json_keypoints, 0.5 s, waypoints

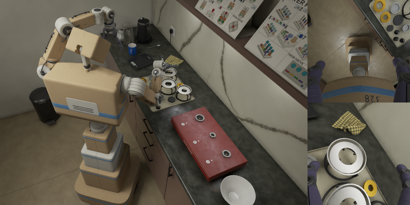R 604 -378 166, 75 -21 -62, 6 -92 38, 126, tips 0 -82 142, 0 81 143. L 347 -14 455, 0 0 -100, 0 -100 0, 126, tips 0 75 146, 0 -74 147. Base. Camera -925 -585 1333, 68 14 -72, 23 -97 3
{"right": {"points": [513.6, -353.0, 241.1, 599.6, -310.7, 138.3, 608.3, -445.5, 194.0], "thumb": [0.0, -81.8, 142.0], "index": [0.0, 80.6, 142.7]}, "left": {"points": [347.0, -14.0, 575.0, 346.8, -86.7, 454.8, 346.9, 59.4, 455.2], "thumb": [0.0, 74.6, 146.0], "index": [0.0, -74.0, 146.5]}, "base": [0.0, 0.0, 0.000]}

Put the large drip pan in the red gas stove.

{"right": {"points": [547.5, -355.6, 254.0, 626.0, -292.9, 155.8, 605.5, -437.5, 155.7], "thumb": [0.0, -81.2, 141.7], "index": [0.0, 81.1, 142.5]}, "left": {"points": [346.9, -13.6, 575.0, 346.8, -86.6, 454.9, 346.8, 59.5, 455.0]}}
